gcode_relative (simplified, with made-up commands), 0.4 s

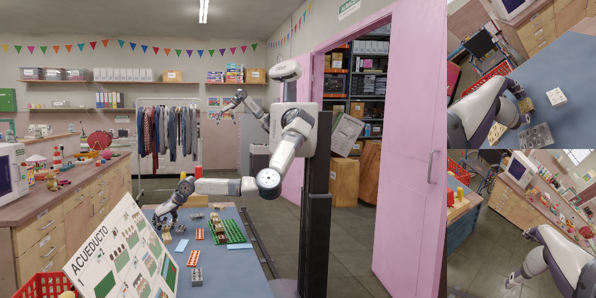R 339 -477 451, 0 0 -100, 100 0 0, 96, tips 15 -12 123, 21 106 124, 4 106 125, -13 107 122, -28 104 102. L 657 275 38, -1 -15 -99, -100 9 0, 38, tips 16 -20 124, 24 -74 125, 6 -74 125, -10 -40 66, -22 -39 59. Base. Camera 491 1399 522, -7 -99 -13, -100 7 0

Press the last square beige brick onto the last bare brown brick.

T2 G91 G1 X-0.1 Y0.2 Z-4.4 A0.0 B0.0 C0.0 S32.7
T2 M100 (thumb) -0.1 -3.4 -0.4
T2 M100 (index) 0.5 5.3 0.0
T2 M100 (middle) 0.0 5.2 -0.5
